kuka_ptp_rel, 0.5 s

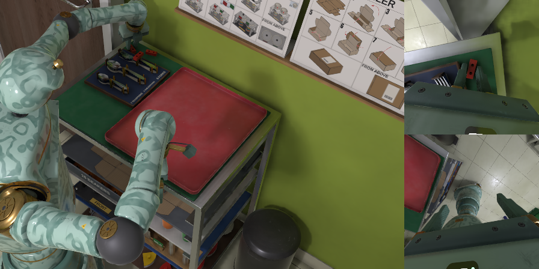R joints 132 38 -99 116 -96 110 -140, 387 -141 1151, 0 0 -100, 0 -100 0, 110. L joints 60 75 -58 54 99 -97 120, 389 724 898, -10 24 -96, 94 35 -1, 21. Torso joints 322. Base. Camera 300 -908 2225, 17 64 -75, 98 -17 7

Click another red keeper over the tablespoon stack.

R: PTP_REL {A1 -0.02, A2 -0.05, A3 -0.01, A4 -0.06, A5 -0.01, A6 0.00, A7 -0.02}
L: PTP_REL {A1 -0.83, A2 -1.15, A3 -0.18, A4 -1.64, A5 -0.77, A6 1.80, A7 -1.09}
L: GRIP(7.4)
